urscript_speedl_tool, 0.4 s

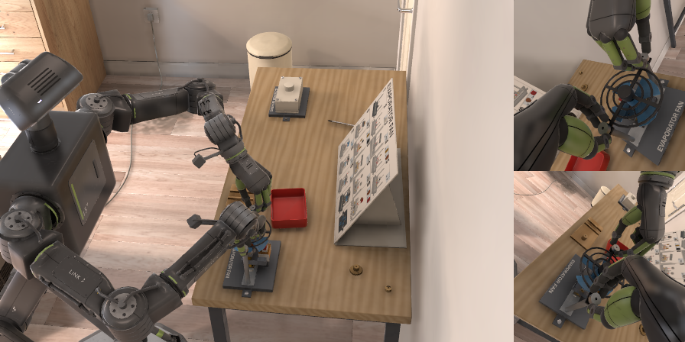R -112 1182 1089, -1 100 0, 10 1 99, 14, tips 15 32 125, 24 62 126, 6 62 125, -10 40 66, -21 39 59. L -89 1183 1229, 0 100 0, -76 0 65, 15, tips 14 -31 125, 24 -61 126, 6 -60 125, -10 -40 66, -21 -39 60. Base. Camera 2193, -4 65 76, 100 7 0

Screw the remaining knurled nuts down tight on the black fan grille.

speedl(in_tool([-0.002, 0.001, 0.002, 0.01, -0.01, -0.26]), a=5) # right
rq_move(255) # right
set_thumb([0.004, 0.040, -0.014]) # right
set_index([-0.002, -0.015, -0.007]) # right
set_middle([-0.001, -0.015, -0.007]) # right
set_ring([0.000, 0.000, -0.008]) # right
set_little([-0.001, 0.000, -0.005]) # right
speedl(in_tool([0.000, 0.000, 0.002, -0.01, -0.01, -0.25]), a=5) # left
rq_move(255) # left
set_thumb([0.005, -0.038, -0.014]) # left
set_index([-0.003, 0.015, -0.008]) # left
set_middle([0.000, 0.013, -0.008]) # left
set_ring([0.000, 0.000, -0.008]) # left
set_little([0.002, 0.000, -0.008]) # left
set_base([0.000, 0.000, 0.000])
